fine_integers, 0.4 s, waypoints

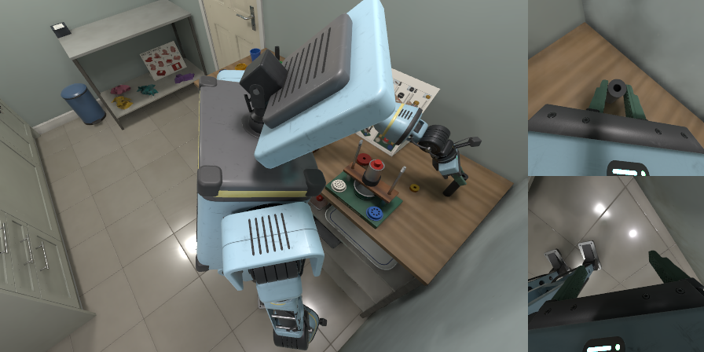R 118 -300 393, 0 0 -100, -2 -100 0, 110. L 732 -9 962, 62 -35 -71, -49 -87 0, 29. Base. Camera 31 -427 1716, 2 60 -80, 99 -14 -8
11795,-30046,39302,-31399,243,-49,11000,73208,-941,96234,26477,-6918,10943,2886,0,0,0

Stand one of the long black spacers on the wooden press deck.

11764,-30022,39328,-31417,-1,-8,11000,73208,-942,97585,26428,-7029,10909,2386,48,-31,9
